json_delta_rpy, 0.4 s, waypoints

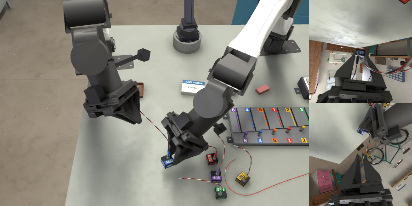R 432 -214 185, 53 25 -81, 35 80 48, 11. L 476 -131 67, 29 -71 -64, 95 31 9, 24. Camera 786 -217 692, -61 8 -79, 13 99 -1

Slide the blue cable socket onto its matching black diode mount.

{"right": {"position": {"x": -9.7, "y": -22.9, "z": -23.4}, "rotation": {"roll": -22.2, "pitch": 3.2, "yaw": 21.5}, "grip": 0.55}, "left": {"position": {"x": -4.9, "y": 0.1, "z": -50.6}, "rotation": {"roll": 4.6, "pitch": 6.5, "yaw": 10.1}, "grip": 0.19}}
